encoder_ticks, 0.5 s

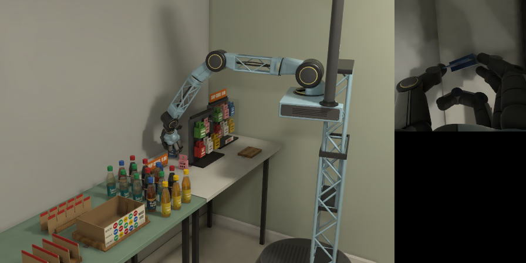R joints 0 81 4 66 116 -38 80, 903 -110 863, 20 -50 -84, -85 34 -40, 63, tips 0 -41 176, 30 42 178, 0 45 178, -30 -26 119. Torso joints 783. Base. Camera -190 2467 1901, 32 -90 -31, -94 -33 0
2050,2968,2091,2802,3369,1616,2963,63,0,-41,176,30,42,178,0,45,178,-30,-26,119,783,0,0,2048

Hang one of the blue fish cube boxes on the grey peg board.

2049,2987,2090,2786,3364,1620,2967,63,0,-42,176,30,42,178,0,44,178,-30,-26,119,783,0,0,2048
